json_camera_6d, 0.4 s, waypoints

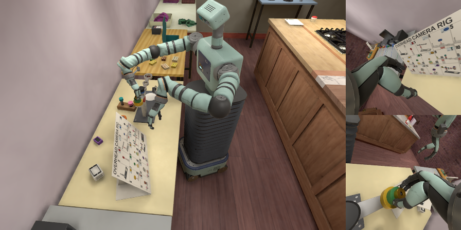R -222 -119 1157, 1 71 70, 49 61 -63, 33, tips 13 16 105, 17 62 105, 3 62 106. L -88 39 950, 8 74 67, 56 -59 58, 59, tips 13 -3 105, 18 -75 105, 3 -75 106. Base. Camera 1762, -1 -71 -70
{"right": {"position": [-0.222, -0.119, 1.157], "rotation": [0.874, -0.348, 0.340, 0.486, 0.608, -0.627], "gripper": 0.033, "thumb": [0.013, 0.016, 0.105], "index": [0.017, 0.062, 0.105], "middle": [0.003, 0.062, 0.106]}, "left": {"position": [-0.088, 0.039, 0.950], "rotation": [-0.826, -0.331, 0.457, 0.559, -0.592, 0.581], "gripper": 0.059, "thumb": [0.013, -0.003, 0.105], "index": [0.018, -0.075, 0.105], "middle": [0.003, -0.075, 0.106]}, "base": [0.000, 0.000, 0.000]}

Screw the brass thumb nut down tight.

{"right": {"position": [-0.221, -0.119, 1.156], "rotation": [0.583, -0.570, 0.579, 0.812, 0.404, -0.421], "gripper": 0.009, "thumb": [0.012, 0.020, 0.105], "index": [0.017, 0.052, 0.106], "middle": [0.003, 0.052, 0.106]}, "left": {"position": [-0.088, 0.039, 0.949], "rotation": [-0.826, -0.331, 0.457, 0.559, -0.592, 0.581], "gripper": 0.060, "thumb": [0.013, -0.003, 0.105], "index": [0.018, -0.075, 0.105], "middle": [0.003, -0.075, 0.106]}, "base": [0.000, 0.000, 0.000]}
